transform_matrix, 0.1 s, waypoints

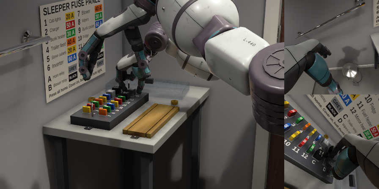R 654 -564 879, -9 -28 -96, 90 -42 4, 19, tips 22 31 153, 27 86 155, 9 54 87. L 681 5 1101, 0 0 -100, -100 0 0, 119, tips 21 13 152, 30 -130 154, 6 -130 154. Base. Camera 625 1117 1408, 0 -95 -31, -100 1 -1
right matrix: 0.417 0.905 -0.087 0.654 0.861 -0.424 -0.280 -0.564 -0.290 0.042 -0.956 0.879; gripper: 0.019; thumb: 0.022 0.031 0.153; index: 0.027 0.086 0.155; middle: 0.009 0.054 0.087
left matrix: 0.000 -1.000 0.002 0.681 -1.000 0.000 0.000 0.005 0.000 -0.002 -1.000 1.101; gripper: 0.119; thumb: 0.021 0.013 0.152; index: 0.030 -0.130 0.154; middle: 0.006 -0.130 0.154
base: 0.000 0.000 0.000

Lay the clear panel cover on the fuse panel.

right matrix: 0.415 0.905 -0.090 0.659 0.862 -0.423 -0.280 -0.565 -0.292 0.038 -0.956 0.898; gripper: 0.020; thumb: 0.021 0.031 0.153; index: 0.023 0.085 0.155; middle: 0.009 0.054 0.092
left matrix: 0.000 -1.000 0.000 0.681 -1.000 0.000 0.000 0.004 0.000 0.000 -1.000 1.100
base: 0.000 0.000 0.001
